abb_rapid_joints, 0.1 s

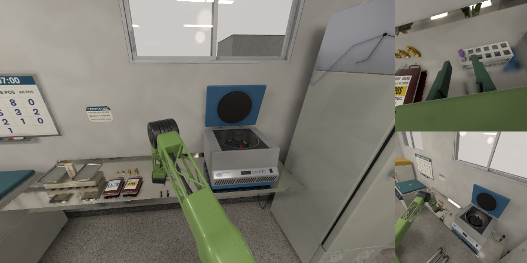R joints -20 63 98 -154 40 -10, 1049 278 110, 85 0 -53, 0 -100 0, 43. Torso joints 834. Base. Camera 29 176 951, 89 -18 -43, -20 -98 0
MoveAbsJ [-19.5,62.5,97.7,-153.6,39.8,-10.1], vmax, fine, tool0;
g_MoveTo 43.4;
Set_torso [834.1];
Set_base [0.0,0.0,0.0];

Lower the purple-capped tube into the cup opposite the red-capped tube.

MoveAbsJ [-19.0,64.3,94.5,-153.4,38.4,-11.0], vmax, fine, tool0;
g_MoveTo 31.9;
